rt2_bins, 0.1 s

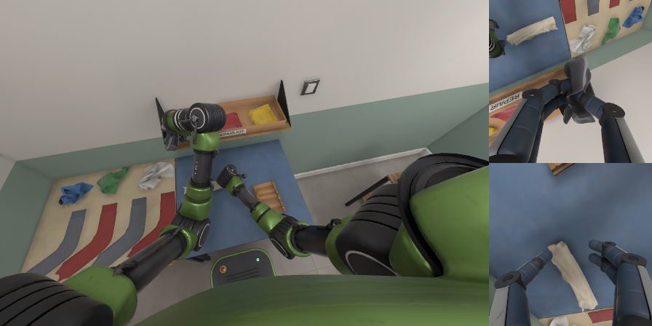R 537 -45 878, 5 0 -100, -95 30 -5, 55, tips 0 -36 145, 12 35 147, -12 35 147. L 564 122 1299, 41 28 -87, 29 86 42, 0, tips 0 7 143, 12 -4 146, -12 -5 146. Base. Camera 101 -16 1789, 51 -12 -85, -23 -97 0

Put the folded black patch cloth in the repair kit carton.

0 128 128 128 128 128 128 144 128 128 128 128 128 128 128 128 128 140 127 130 126 130 134 255 128 128 128 128 128 128 128 128 128 128 128 128
